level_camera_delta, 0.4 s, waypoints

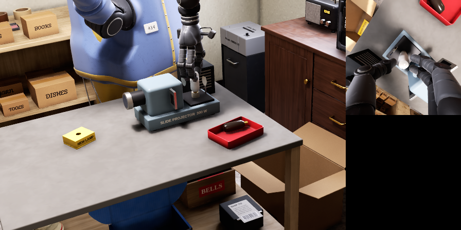R 20 676 1735, 1 100 0, -45 0 -89, 33, tips 0 -28 177, 15 27 178, -15 27 178. Camera 824, -3 43 90, 100 8 0

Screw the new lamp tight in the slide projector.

R500500500500500500495t500505500i500495500m500495500
